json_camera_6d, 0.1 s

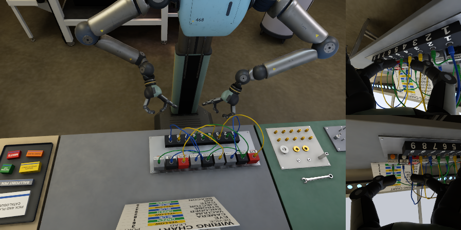R -80 -12 1115, 24 97 6, 94 -25 22, 25, tips 0 -22 129, 23 103 129, 0 20 130, -23 100 132. L 255 -1 1148, -40 81 42, 79 54 -28, 24, tips 0 22 129, 23 -102 129, 0 -20 130, -23 -102 129. Base. Camera 1049, 5 -56 -83
{"right": {"position": [-0.080, -0.012, 1.115], "rotation": [-0.225, -0.007, 0.974, 0.945, -0.246, 0.216], "gripper": 0.025, "thumb": [0.000, -0.022, 0.129], "index": [0.023, 0.103, 0.129], "middle": [0.000, 0.020, 0.130], "ring": [-0.023, 0.100, 0.132]}, "left": {"position": [0.255, -0.001, 1.148], "rotation": [0.456, -0.218, 0.863, 0.792, 0.541, -0.283], "gripper": 0.024, "thumb": [0.000, 0.022, 0.129], "index": [0.023, -0.102, 0.129], "middle": [0.000, -0.020, 0.130], "ring": [-0.023, -0.102, 0.129]}, "base": [0.000, 0.000, 0.000]}

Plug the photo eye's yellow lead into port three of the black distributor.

{"right": {"position": [-0.080, -0.012, 1.115], "rotation": [-0.225, -0.007, 0.974, 0.945, -0.245, 0.216], "gripper": 0.025, "thumb": [0.000, -0.023, 0.128], "index": [0.023, 0.103, 0.128], "middle": [0.000, 0.021, 0.130], "ring": [-0.023, 0.103, 0.128]}, "left": {"position": [0.263, -0.011, 1.150], "rotation": [0.367, -0.189, 0.911, 0.853, 0.460, -0.248], "gripper": 0.025, "thumb": [0.000, 0.022, 0.128], "index": [0.023, -0.102, 0.129], "middle": [0.000, -0.021, 0.130], "ring": [-0.023, -0.102, 0.129]}, "base": [0.000, 0.000, 0.000]}
